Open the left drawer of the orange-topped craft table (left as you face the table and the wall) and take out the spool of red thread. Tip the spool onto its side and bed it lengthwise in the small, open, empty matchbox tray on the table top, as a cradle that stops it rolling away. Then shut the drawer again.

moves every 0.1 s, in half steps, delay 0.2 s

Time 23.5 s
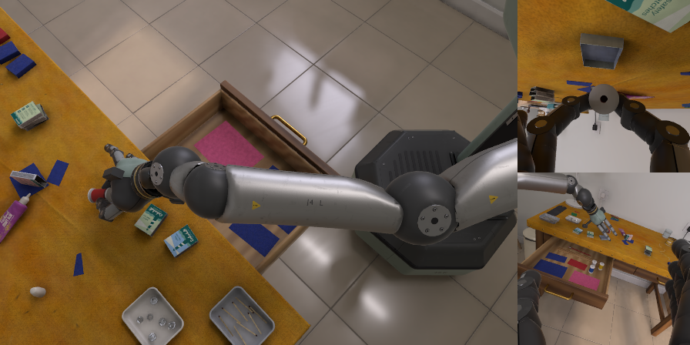C564 R536605437439519423423463552126t500425645i523574647m500574647r477574647e625647513 L426663319426566514484503401012t500516645i523412640m500487647r477413640e554623295

L510524503504502498500
L506520501502500500500
L504514498
L502506500
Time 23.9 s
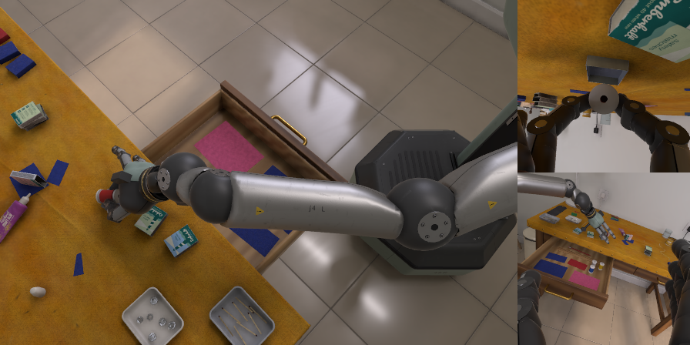C564 R536605437439519423423463552126t500425645i523574647m500574647r477574647e625647513 L428668319427566516483505402012t500516645i523412640m500487647r477413640e556626294

hold
hold
L504498498
hold
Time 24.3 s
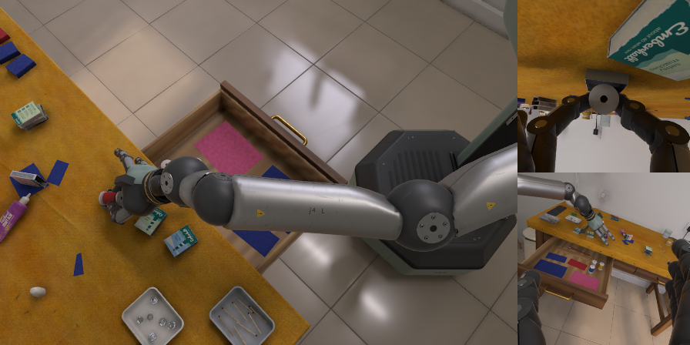C564 R536605437439519423423463552126t500425645i523574647m500574647r477574647e625647513 L428670320426566516483505402012t500516645i523412640m500487647r477413640e556626295

hold
Lt500497499m500506498
Lt500499500m500502500
Lt500501500m500499500
hold
